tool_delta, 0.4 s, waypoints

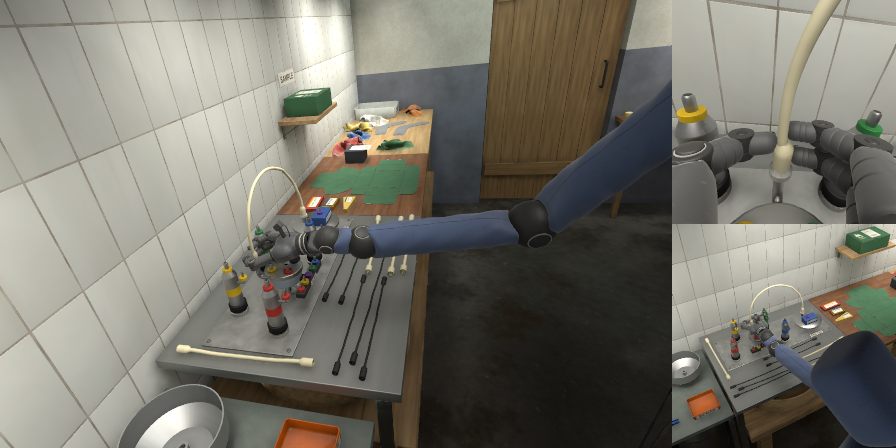R -325 562 931, -93 24 28, 28 -4 96, 9, tips 0 -18 158, 15 10 157, -15 17 160. Base. Camera 701, -5 47 88, 99 12 0

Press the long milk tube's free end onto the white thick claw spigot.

R481500504500500500491t500519489i500489495m500482490 B500500500
